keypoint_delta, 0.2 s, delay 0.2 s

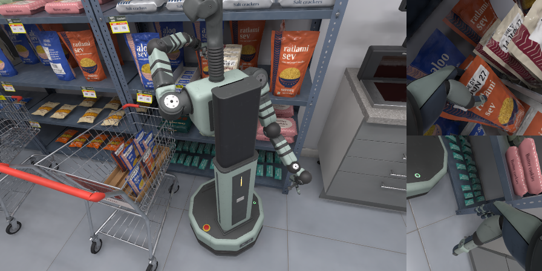R 455 1141 769, 20 97 -12, -15 15 98, 81, tips 13 -10 103, 18 89 104, 3 90 105, -11 90 102. L -17 556 1385, 21 95 23, -48 30 -82, 28, tips 13 -19 105, 18 -59 105, 3 -59 105, -11 -59 103. Base. Camera 1631, -5 67 74, 100 8 0

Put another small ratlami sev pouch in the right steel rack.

R500500500500500500500500500 L501469486500500515494484535t500505500i500495500m500494500r500494500 B500500500
